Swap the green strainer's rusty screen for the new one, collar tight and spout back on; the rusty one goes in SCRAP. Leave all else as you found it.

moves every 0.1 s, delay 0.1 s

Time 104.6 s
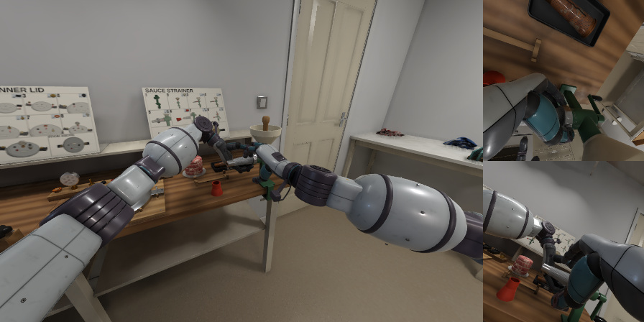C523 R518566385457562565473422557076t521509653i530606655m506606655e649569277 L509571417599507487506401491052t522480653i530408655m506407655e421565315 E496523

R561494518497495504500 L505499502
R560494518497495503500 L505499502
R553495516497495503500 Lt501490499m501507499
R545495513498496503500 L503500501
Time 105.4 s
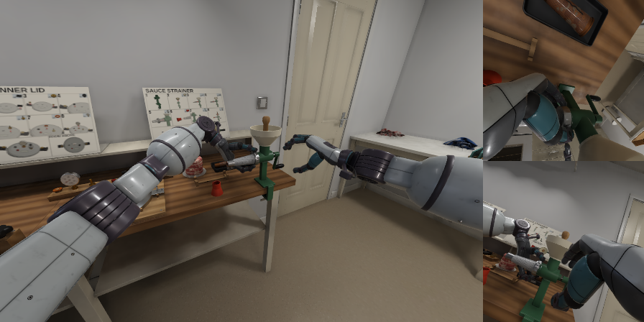C523 R554562395445562556473423558076t521509653i530606655m506606655e661551261 L511571418599507487506401491052t521480653i530409655m506406655e423565316 E496523

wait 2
L502500501t503484498i499510499m501509498
L500500501501500500500t503481497i499512498m501510497
hold
L501500500502499501500
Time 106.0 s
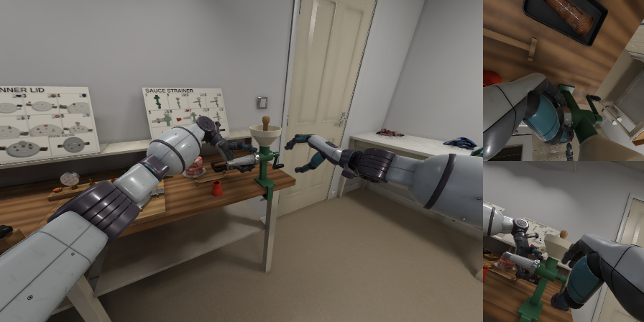C523 R555562395445562556473423558076t521509653i530606655m506606655e661551261 L511571418599507487506401490051t521479653i529409655m506406655e422565316 E496523

L501500500504499502500
L501499500508500503500
L501498500513501506500
L501497500519500509500
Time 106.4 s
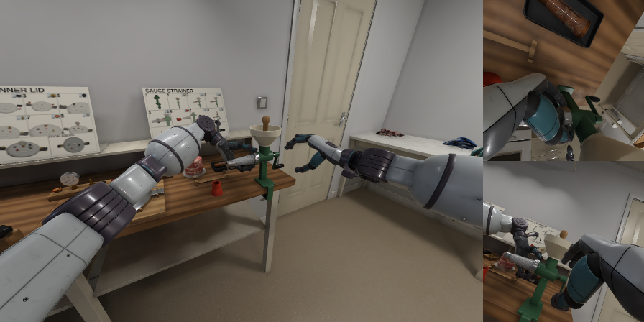C523 R555562395445562556473423558076t521509653i530606655m506606655e661551261 L511571418599512488509402482051t522480653i529409655m506407655e419565315 E496523

L501496499524500511500
L502496499528500513500e472498491
L502496498530500514500e471498490
L502496497530500514500e472498490
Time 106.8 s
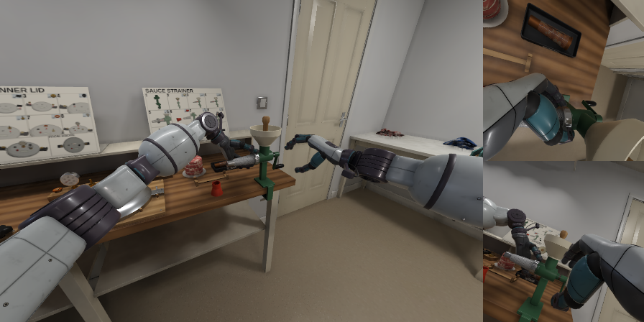C523 R555562395445562556473423558076t521509653i530606655m506606655e661551261 L511570418596529494523414454051t522480653i529410655m506407654e411565313 E496523

L502497497530500513500e475498491
L502498497530500513500
L503499496530499513500
L503500496530499513500
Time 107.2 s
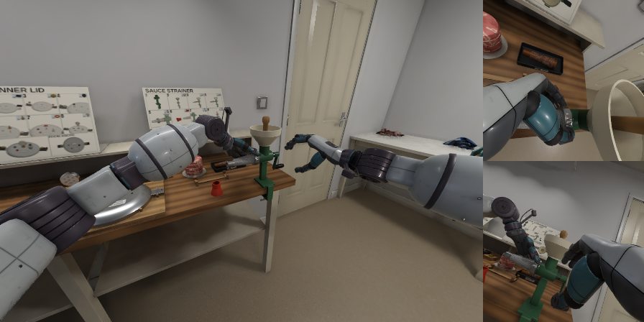C523 R555562395445562556473423558076t521509653i530606655m506606655e661551261 L511569417588547510537447423051t523480653i529410654m506408654e400564309 E496523

L503500496530500514500
L503501496530500514500e489509493
L503501496530500513500e491513493
L503502496530500513500t499480496i500510498m500507498e494520493
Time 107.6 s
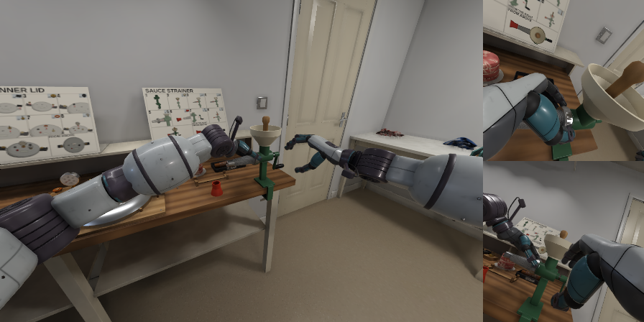C523 R555562395445562556473423558076t521509653i530606655m506606655e661551261 L512568416576555536544498410051t524480653i529410655m506408654e393568305 E496523

L503503497530500513500e498526493
L503503497530500513500
R500500500 L502503497530499513500e501533491
L502504497530499513500
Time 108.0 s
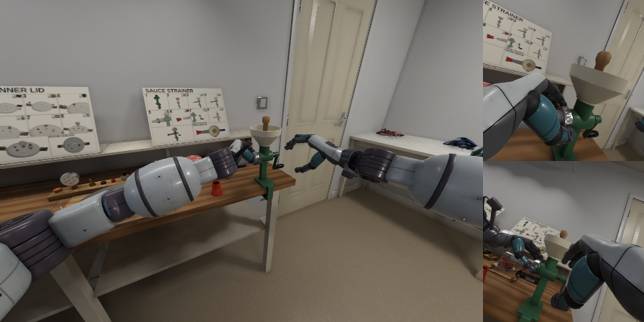C523 R555562395445562556473423558076t521509653i530606655m506606655e661551261 L512569415567550555540538417051t523480653i529410654m506408654e392575302 E496523

L502504498530500513500e504537489
L501504499530500512500e506537489
L500504500528500511500e507533490
L500504500523500509500t498480497e507529491
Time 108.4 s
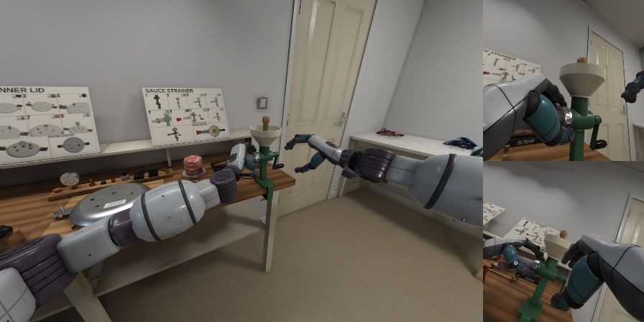C523 R555562395445562556473423558076t521509653i530606655m506606655e661551261 L513570414557533575527579445051t523481653i529411654m506408654e394592297 E496523

L500503501517500507500e507521493
L499502502511500504500
L499501503506500502500
L499501503
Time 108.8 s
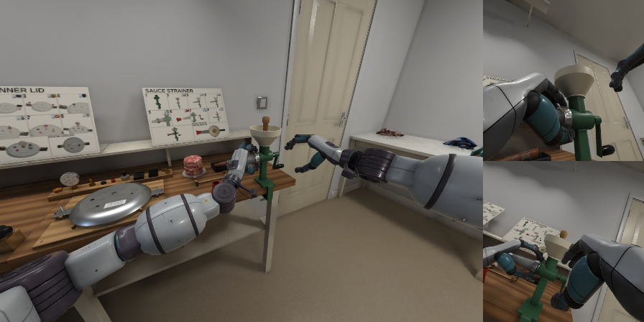C523 R555562395445562556473423558076t521509653i530606655m506606655e661551261 L513570414555523580518591462051t522481653i529411654m506408654e395597295 E496523

hold
L498500503500499499500
hold
hold
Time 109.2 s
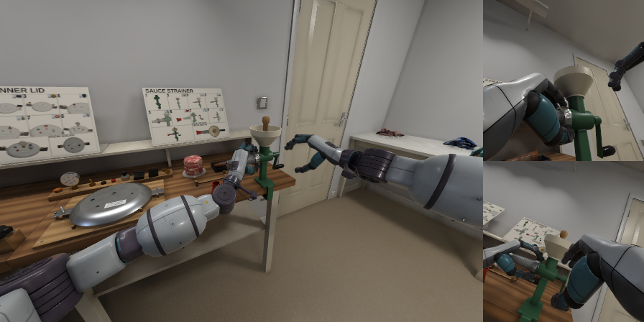C523 R555562395445562556473423558076t521509653i530606655m506606655e661551261 L513571414555521581518592464051t522481653i529411654m506408654e396598295 E496523

L498501505500502499500t499485498i500507499m500505499
L497502506499505498500t500495500i500502500m500502500
Lt500501500i500499500m500499500
L497502505498501498500
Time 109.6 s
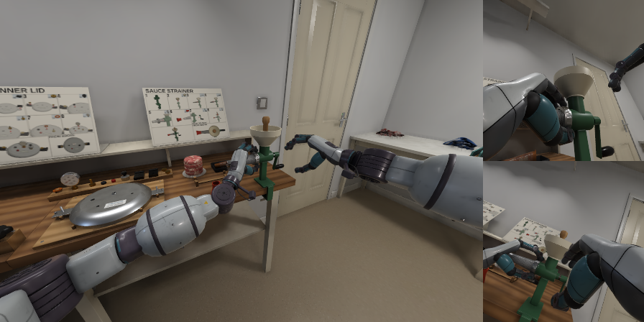C523 R555562395445562556473423558076t521509653i530606655m506606655e661551261 L513571414559521578517591463052t522482653i529410655m506408654e395599295 E496523

L498502505494500497500t499500500i500499500m500499500
L498501504490500495500t499500500i500499500m500499500e496488505
L499498503483500492500t500503500i500498500m500497500e493478508
L498498503476499490500t500506500i500492500m500493500
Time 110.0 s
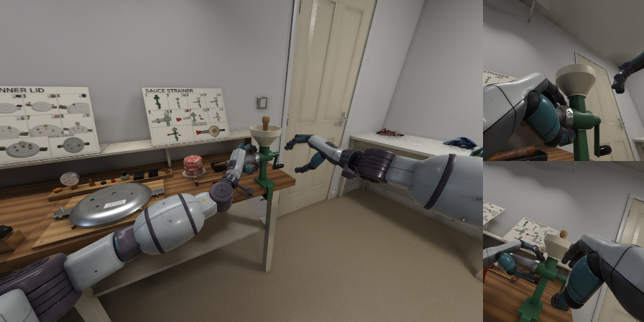C523 R555562395445562556473423558076t521509653i530606655m506606655e661551261 L513571415561525576522586454056t522483653i530407655m506406654e394595296 E496523

L498498503471499488500t500508500i500487500m500491500e492464511
L498498503469500487500t499505500i500490500m500493500
L498498503468500486500t500501500i500496500e494458511
L498498503466500486500t500498500
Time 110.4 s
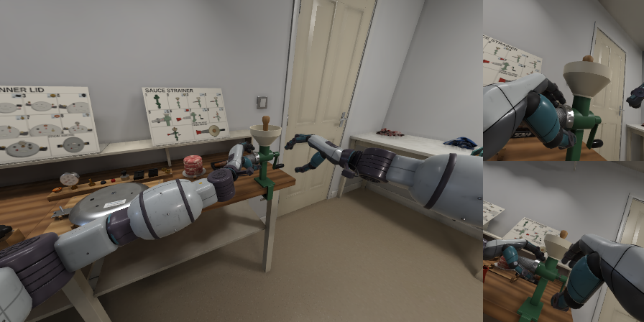C523 R555562395445562556473423558076t521509653i530606655m506606655e661551261 L512570416567540562536555425073t522490653i530396655m506397654e391581300 E496523

L498498504465500486500m500499500e497456510
L498500504464500485500e501466509
L497500505463500485500e508483508
L498501504462501484500e511489508
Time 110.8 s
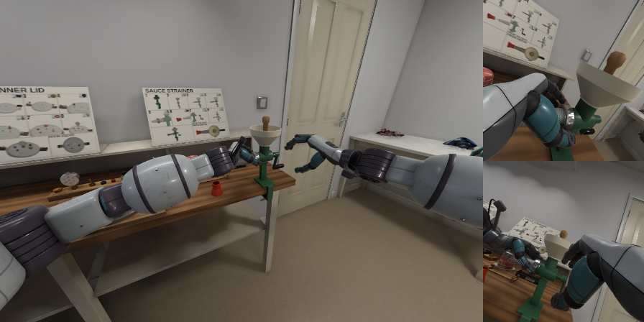C523 R555562395445562556473423558076t521509653i530606655m506606655e661551261 L512570416576548543543512411072t522488653i530396655m506396654e391570303 E496523

L498502504462501484500
L498502504463500484500
L499502503463500484500
L498503503462501484500
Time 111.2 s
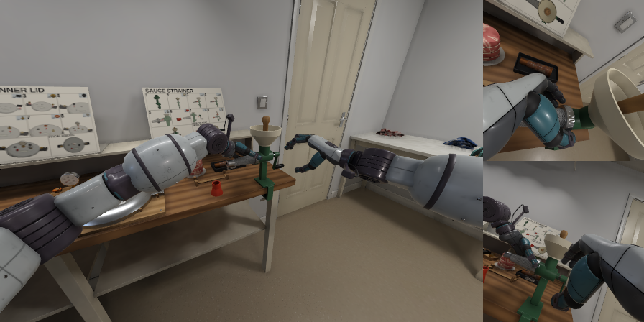C523 R555562395445562556473423558076t521509653i530606655m506606655e661551261 L512571417588544517538455419072t522488653i530396655m506396654e397567307 E496523

L498503503462501483500e527498512
L499504503463500483500
L499504502464500484500
L500505501468501486500
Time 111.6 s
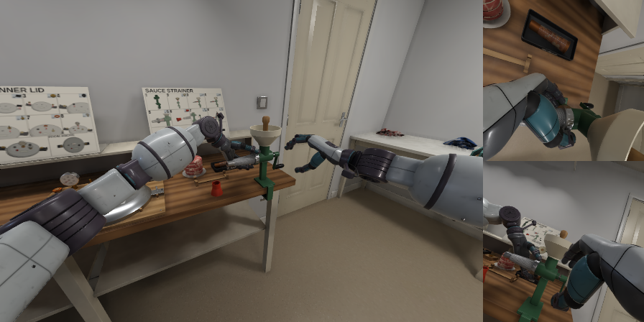C523 R555562395446562556473423558076t521509653i530606655m506606655e661551261 L511571417597524498520413456072t522488653i530396655m506396654e407567311 E496523

L500504501474501489500
L500504501482500492500
L500502501489500495500
L500502500495500498500
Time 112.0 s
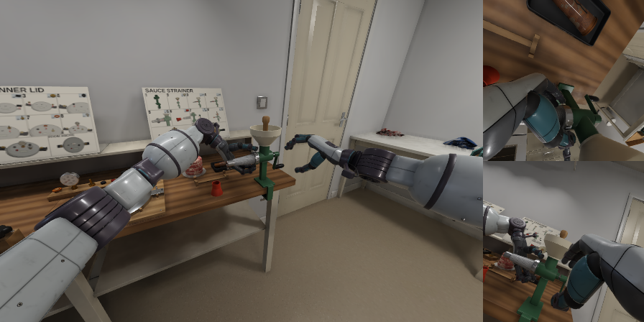C523 R555562395445562556473423558076t521509653i530606655m506606655e661551261 L511571417600503492502400494072t522488653i530396655m506396654e419568314 E496523

L500500500
hold
hold
L500500500t500497500i500503500m500503500
L500500500501500501500t500493500i500506500m500506500
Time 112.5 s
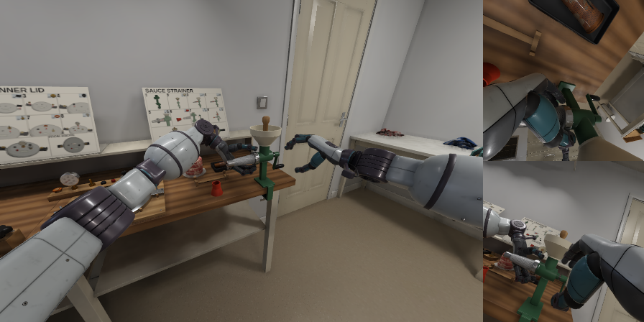C523 R555562395445562556473423558076t521509653i530606655m506606655e661551261 L511571417600502492501400496071t522488653i530396655m506396654e419568315 E496523

Lt500490500i500509500m500509500
L500499500502500501500t500489500i500510500m500511500
Lt500501500i500511500m500511500
L500501500502500501500t499501500i500507500m500507500
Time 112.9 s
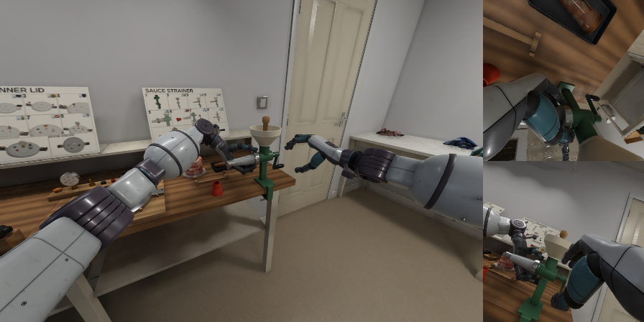C523 R555562395445562556473423558076t521509653i530606655m506606655e661551261 L511571418600503492502400494054t522481653i530406655m506406654e419567315 E496523

L501500500504500502500t500494499i500503499m500500499
L501498499507500503500t500483498i500505499m500499499
L501497499512500505500t501478497i500508498m500501499e486496497
L500498499517500508500i500510498m501504499
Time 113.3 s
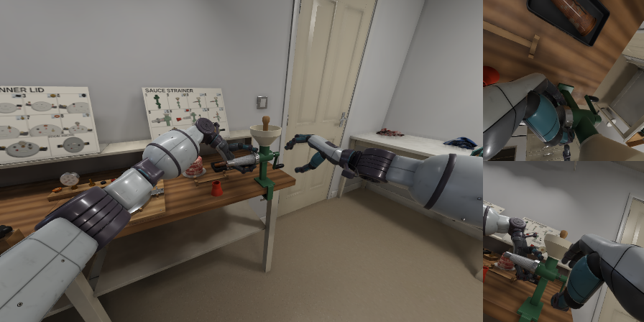C523 R555562395445562556473423558076t521509653i530606655m506606655e661551261 L512571417599507492506401487053t522481653i530407655m505407654e417567314 E496523

L500498499523500511500t500480497i500513498m501507499
L501498499526500512500
L501498498528500513500
L501498498529500513500
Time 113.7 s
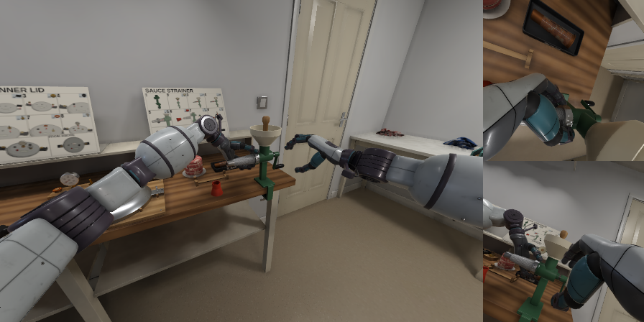C523 R555562395445562556473423558076t521509653i530606655m506606655e661551261 L512570417597524497520412456052t522481653i530408655m506408654e409566312 E496523

L502498497529500513500e477498491
L502498497529500513500
L502499497529500513500
L502500497529500513500e481499491
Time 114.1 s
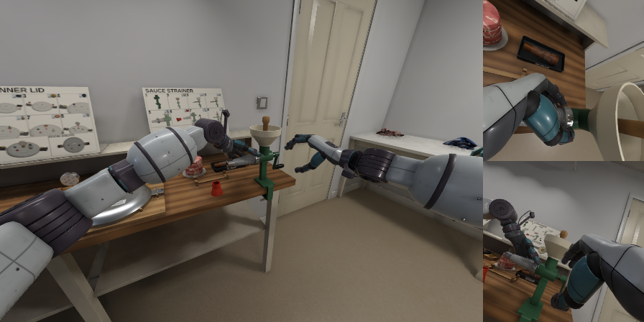C523 R555562395445562556473423558076t521509653i530606655m506606655e661551261 L512570417591541511535443426052t523480653i530408655m506408654e400565308 E496523

L502500496529500513500
L502500496529500513500
L502501497529500513500
L502501497529500512500
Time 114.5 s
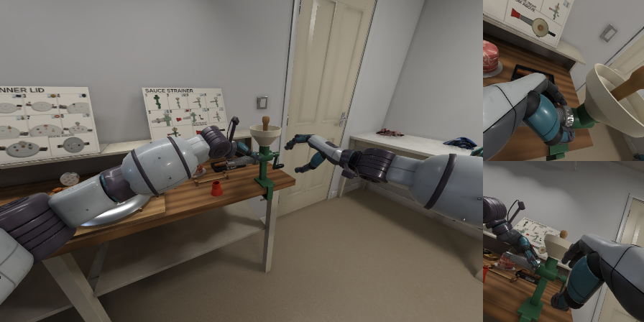C523 R555562395445562556473423558076t521509653i530606655m506606655e661551261 L512569416580550532543490410052t523480653i530408655m506408654e393567305 E496523

L502501497529500512500e495522493
L502502497530500513500
L502502497530500513500e499528492
L502502497529500512500
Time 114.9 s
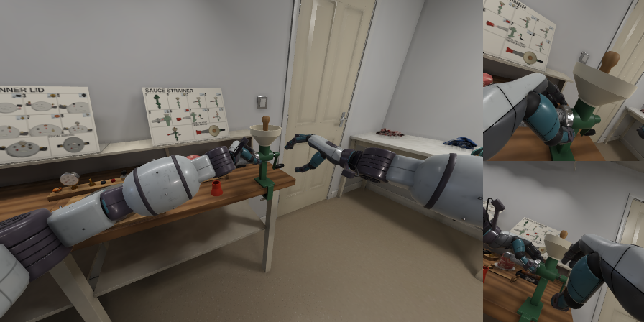C523 R555562395445562556473423558076t521509653i530606655m506606655e661551261 L513569415570548553540535415052t523480653i530408655m506408654e392576302 E496523

L501503497529501512500
L501503498530501513500e505538489
L501503498530500513500
L500502499529500512500e510538488
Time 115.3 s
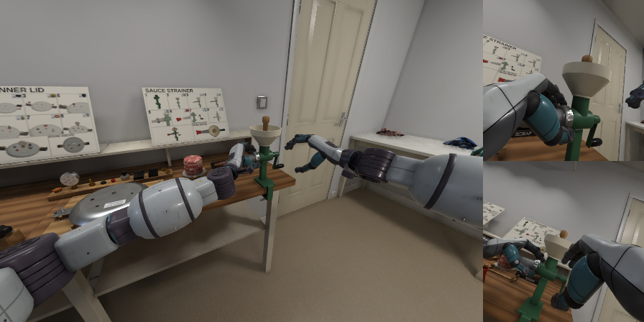C523 R555562395445562556473423558076t521509653i530606655m506606655e661551261 L513570415563535570529572437052t522481653i530409655m506408654e393590298 E496523

L500502500526500510500
L500502500522500509500e510528491
L500502500516500506500
L499501501511500504500
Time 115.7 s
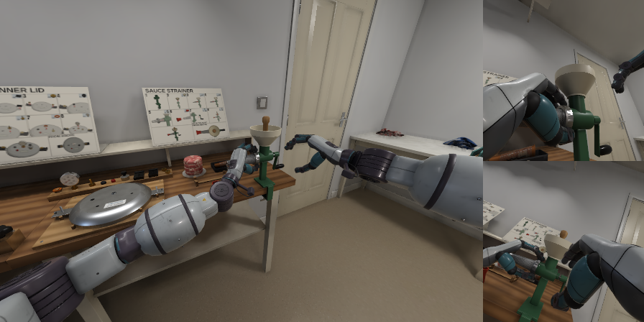C523 R555562395445562556473423558076t521509653i530606655m506606655e661551261 L513571415559523578518590460052t522481653i530409655m506409654e396600294 E496523

hold
hold
hold
L499500501t500489499i500505499m500503499
L499500501499500499500t500501500i500501500m500501500
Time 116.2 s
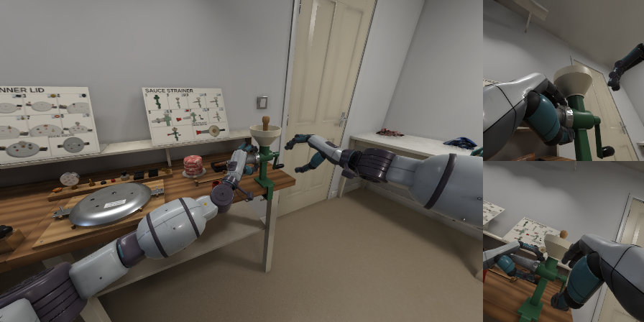C523 R555562395445562556473423558076t521509653i530606655m506606655e661551261 L513571414559519579516593466052t522481653i530409655m506409654e397603293 E496523

Li500499500m500499500
L499500501498500499500
L500501501495500498500t500500499i500499500m500499500
L500500501491500496500t500501500i500499500m500498500
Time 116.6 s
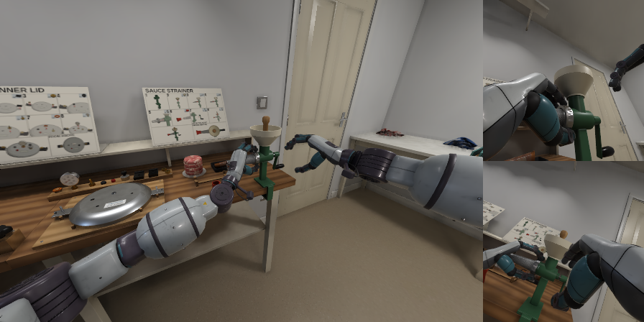C523 R555562395445562556473423558076t521509653i530606655m506606655e661551261 L513571415559520578517592464056t522483653i531408655m506407655e397603293 E496523

L499498502485500493500t500505500i500495500m500494500e494482506
L499497502480500491500t500507500i499488499m500489499e490471510
L499497502474500488500t499505500i499487499m500491500e487458514
L499499502469500487500t499502500i499493500
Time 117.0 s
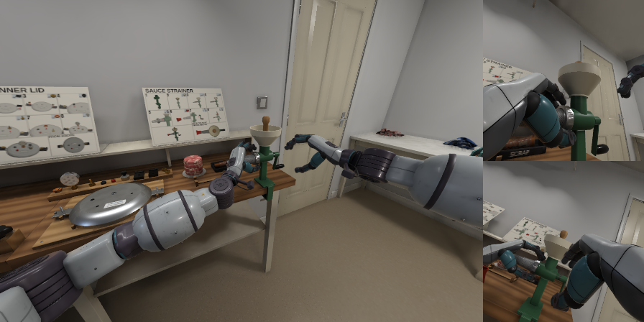C523 R555562395445562556473423558076t521509653i530606655m506606655e661551261 L513571415563532571529575440072t522489653i530397654m506397654e394593297 E496523

L498497503466500486500t499499500i500499500e491453513
L498499503465500486500
L498498504464500486500e496455511
L498501504464500486500i500501500e499458511
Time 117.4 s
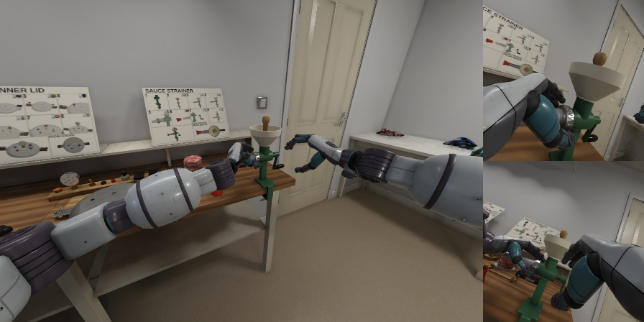C523 R555562395445562556473423558076t521509653i530606655m506606655e661551261 L513571416571545554540537416072t521488653i530396654m506396655e392580301 E496523

L498499504464500485500e501463509
L498501503464500485500e504471508
L498500504465500485500
L498501504465501486500
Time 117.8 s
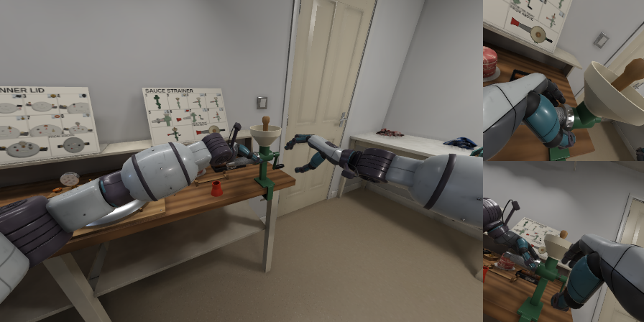C523 R555562395445562556473423558076t521509653i530606655m506606655e661551261 L512570417584548527542476412072t521488653i530396654m506396655e393565305 E496523

L498502504465501485500
L498502503465500485500e519495510
L498504503465500485500
L499503502465501484500
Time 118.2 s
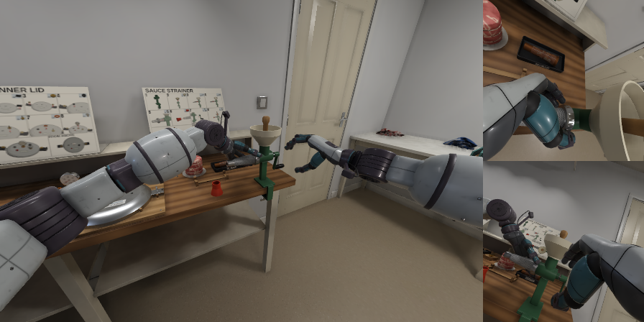C523 R555562395445562556473423558076t521509653i530606655m506606655e661551261 L512570417594535506530429436072t521488653i530396654m506396655e401563309 E496523

L499504502465501484500
L500504502466500485500e529501511
L500505502470500487500
L500504501475501489500
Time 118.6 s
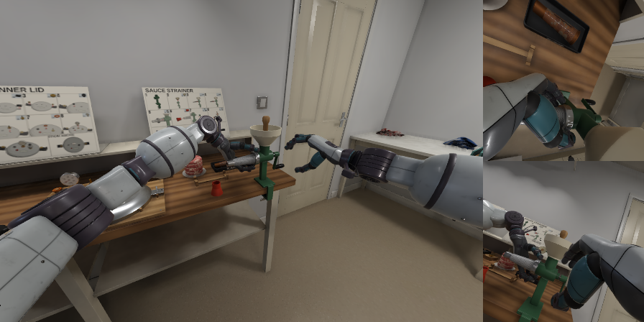C523 R555562395446562556473423558076t521509653i530606655m506606655e661551261 L512571417599515495513405472072t521488653i530396654m506396655e409565312 E496523

L500503500482501492500
L500502500488500495500
L500501500494500498500
L500501500498500499500
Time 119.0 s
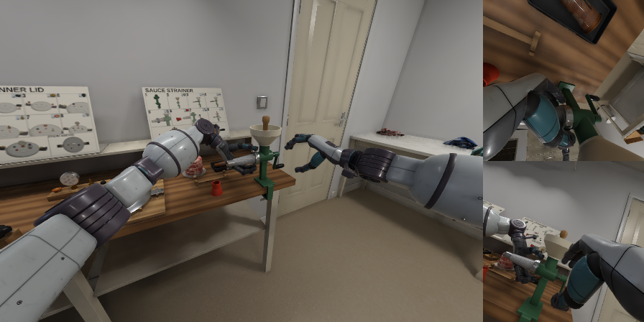C523 R555562395445562556473423558076t521509653i530606655m506606655e661551261 L512571417600502492502400496072t521488653i530396654m506396655e417565314 E496523

hold
hold
Lt500496500i500504500m500503500
L500500500501500501500t500493500i500507500m500507500
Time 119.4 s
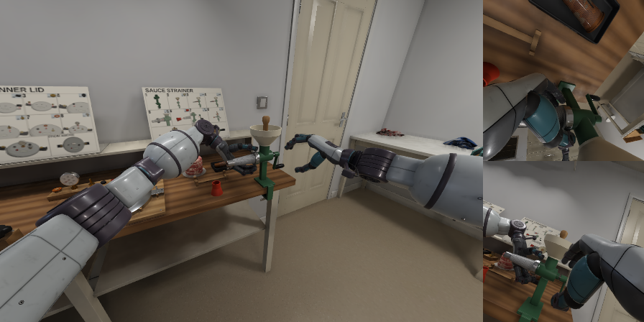C523 R555562395445562556473423558076t521509653i530606655m506606655e661551261 L512571417600502492501400496071t521488653i530396654m506396655e418566315 E496523

Lt500490500i500510500m500510500
L500499500502500501500t500489500i500511500m500511500
Lt500502500i500511500m500511500
L500501500502500501500t500501500i500503500m500503500
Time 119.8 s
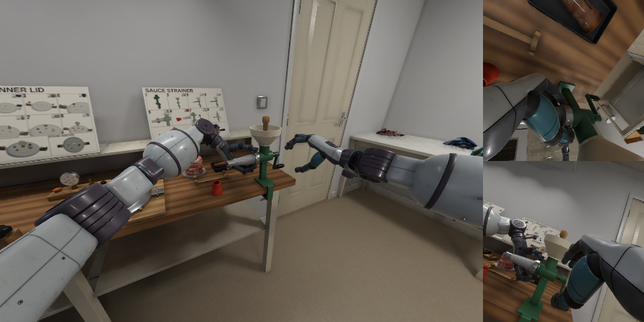C523 R555562395445562556473423558076t521509653i530606655m506606655e661551261 L512571417600503492502400494054t521481653i530407655m506407655e418565315 E496523

L501501500504500502500t500493499i500503499m500500499
L501498500507500503500t501482498i500505499m500500499
L500498500512500505500t501478497i500508498m500503498
L500498500517500508500t501481498i500510499m500505499
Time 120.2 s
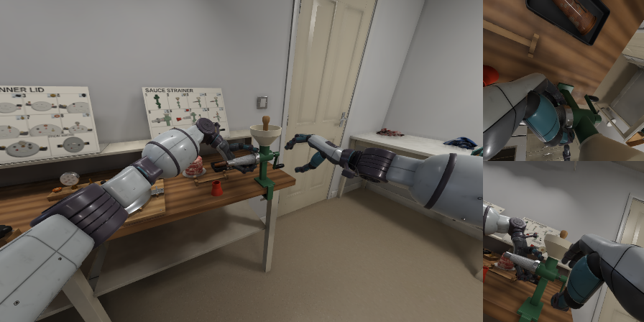C523 R555562395445562556473423558076t521509653i530606655m506606655e661551261 L512571417599507492506401487053t522481653i530407654m506408654e416565314 E496523

L500498500522500511500t501480497i500513498m500507498e478494493
L500498499526500512500
L501498498528500513500
L501498498529500513500
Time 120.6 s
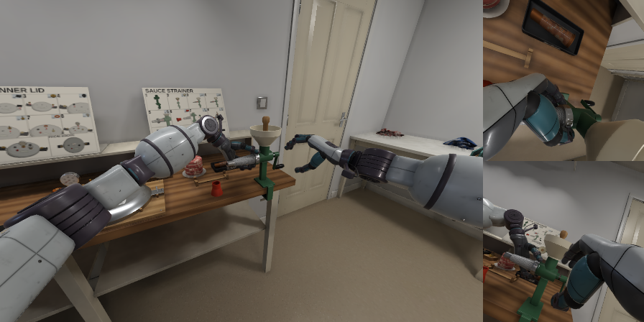C523 R555562395445562556473423558076t521509653i530606655m506606655e661551261 L512571417596527498523415452052t522481653i530408655m506409654e406564311 E496523

L501498498529500513500e476494491
L501498497529499513500
L501498497529499513500
L502499497529500513500
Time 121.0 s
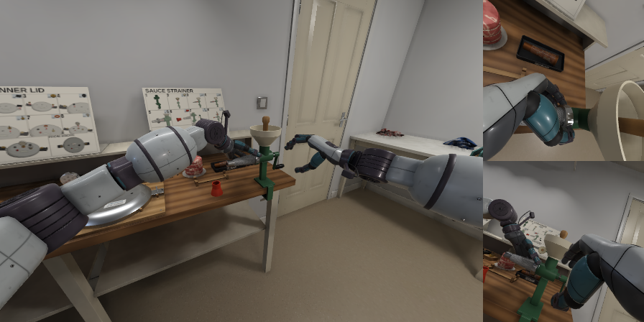C523 R555562395445562556473423558076t521509653i530606655m506606655e661551261 L512570417590541511535443426052t523481653i530408655m506409654e399562308 E496523

L502499497529500513500
L502499496528500513500t499480497m500506499e488505493
L502500496528500512500e491509494
L502500496529500512500e493516494
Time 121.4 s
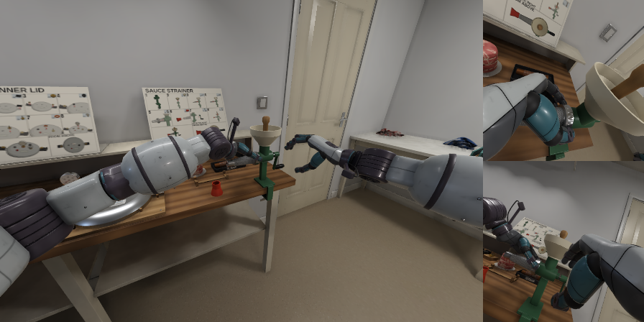C523 R555562395445562556473423558076t521509653i530606655m506606655e661551261 L513570416581550530542485411052t523480653i530407655m506409654e393563305 E496523

L502500496529500512500e496523494
L502501496529500513500e499527494
L502501496529500513500e500530493
L502501496530500512500e502534492
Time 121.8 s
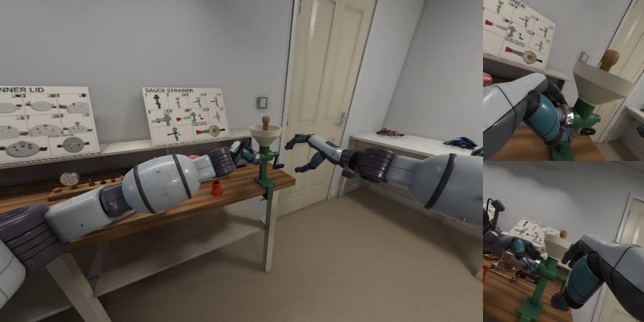C523 R555562395445562556473423558076t521509653i530606655m506606655e661551261 L513570416570548553540535415052t522480653i530407655m505409654e391573302 E496523

L502502497530500512500e503536491
L502502497529500512500
L501502497529500512500
L501502497529501512500e508538489
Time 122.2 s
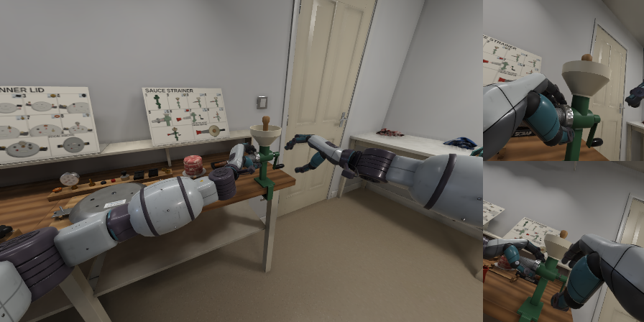C523 R555562395445562556473423558076t521509653i530606655m506606655e661551261 L513570415563537568531568434052t522480653i530407655m505408654e392583300 E496523

L501502498526501510500
L500501499522500508500e508526492
L500501499516500506500
L500500499510500504500
